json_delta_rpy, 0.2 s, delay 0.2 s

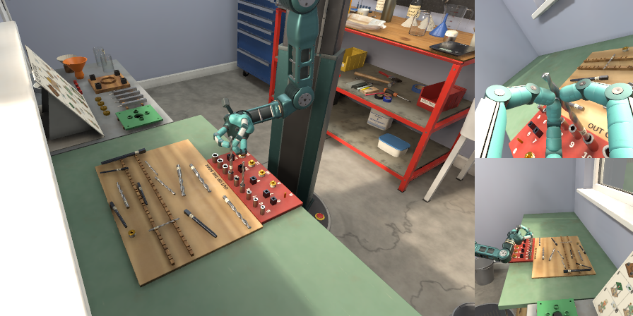R 434 -9 142, 92 38 -4, 16 -48 -86, 6, tips 0 -8 137, 15 9 137, -8 4 137. Base. Camera 1065 385 657, -69 -41 -60, -52 85 1

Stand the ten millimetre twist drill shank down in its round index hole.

{"arm": {"position": {"x": -0.2, "y": 0.8, "z": -2.0}, "grip": 0.00}}
